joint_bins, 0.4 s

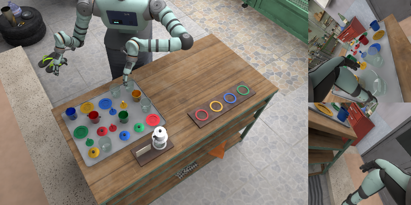R joints 14 22 21 137 65 -133 67, 425 -367 794, 0 0 -100, 94 -33 0, 81, tips 13 -10 103, 18 89 104, 3 90 105. L joints 88 58 -68 123 80 -95 105, 515 91 869, 0 0 -100, -98 20 0, 81, tips 13 8 104, 18 -86 105, 3 -87 105. Torso joints 147. Base. Camera 1421 345 1961, -57 -6 -82, -11 99 0

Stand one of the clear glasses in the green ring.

128 128 128 128 128 128 128 255 128 128 128 128 128 128 128 128 128 115 123 123 124 108 136 126 211 128 124 128 128 132 128 128 132 128 128 128 128 128
